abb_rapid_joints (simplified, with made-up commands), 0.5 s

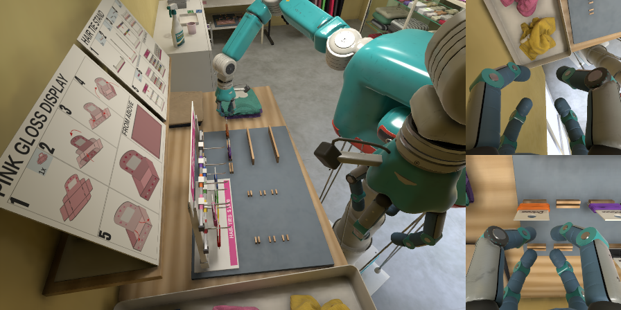R joints 60 110 -101 106 99 -47 -12, 269 -602 170, 1 -1 -100, 96 27 1, 26, tips 0 -20 123, 20 0 123, 0 19 123, -20 0 123. L joints 114 41 -75 62 -67 109 -40, 502 141 552, 0 0 -100, 0 -100 0, 42, tips 0 28 123, 28 0 123, 0 -28 123, -28 0 123. Torso joints 566. Base. Camera 750 185 861, -37 -58 -72, -82 57 -3
T_ROB_R: MoveAbsJ [60.3,109.8,-100.9,106.4,99.1,-46.8,-11.5], v10, fine, tool0;
T_ROB_R: g_MoveTo 25.9;
T_ROB_R: Set_thumb [0.0,-19.9,122.9];
T_ROB_R: Set_index [19.9,0.0,123.0];
T_ROB_R: Set_middle [0.0,19.4,123.2];
T_ROB_R: Set_ring [-19.6,0.0,122.9];
T_ROB_L: MoveAbsJ [114.3,40.7,-75.3,62.1,-67.0,108.7,-40.1], v10, fine, tool0;
T_ROB_L: g_MoveTo 42.1;
T_ROB_L: Set_thumb [0.0,27.8,123.4];
T_ROB_L: Set_index [27.7,0.0,123.2];
T_ROB_L: Set_middle [0.0,-27.7,123.3];
T_ROB_L: Set_ring [-27.7,0.0,123.3];
Set_torso [565.9];
Set_base [0.0,0.0,0.0];

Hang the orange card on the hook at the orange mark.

T_ROB_R: MoveAbsJ [55.9,105.5,-103.6,101.1,101.4,-40.7,-15.4], v100, fine, tool0;
T_ROB_R: Set_thumb [0.0,-20.0,122.9];
T_ROB_R: Set_index [20.0,0.0,123.0];
T_ROB_R: Set_middle [0.0,19.5,123.2];
T_ROB_R: Set_ring [-19.7,0.0,122.9];
T_ROB_L: g_MoveTo 42.0;
T_ROB_L: Set_index [28.5,0.0,123.3];
T_ROB_L: Set_middle [0.0,-28.5,123.3];
T_ROB_L: Set_ring [-28.5,0.0,123.3];
Set_base [-0.2,-0.1,0.0];
